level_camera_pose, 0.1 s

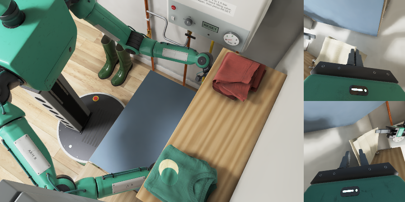R 144 1105 252, 87 17 46, -42 -25 87, 29. L 268 1118 490, 42 40 -81, 82 21 53, 3. Base. Camera 2142, -6 91 40, 100 6 0
R536776313587517546458475587029 L567780372542540419582521553003 B500500500

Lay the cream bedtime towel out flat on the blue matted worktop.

L565779374541544420581522554002
